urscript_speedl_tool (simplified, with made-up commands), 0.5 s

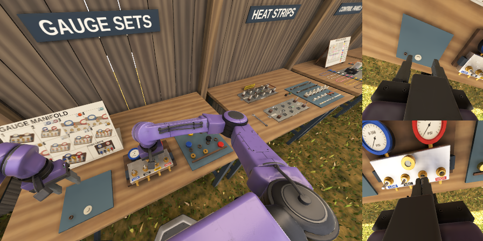R -127 548 267, 0 100 0, 91 0 42, 6. L -430 501 144, 0 100 0, 82 0 57, 50. Base. Camera 643, 0 72 70, 100 0 0

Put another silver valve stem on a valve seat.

right: speedl(in_tool([0.000, 0.000, 0.013, 0.00, 0.00, 0.00]), a=5)
right: rq_move(255)
left: speedl(in_tool([0.000, 0.000, 0.000, 0.00, 0.00, 0.00]), a=5)
left: rq_move(119)
set_base([0.000, 0.000, 0.000])
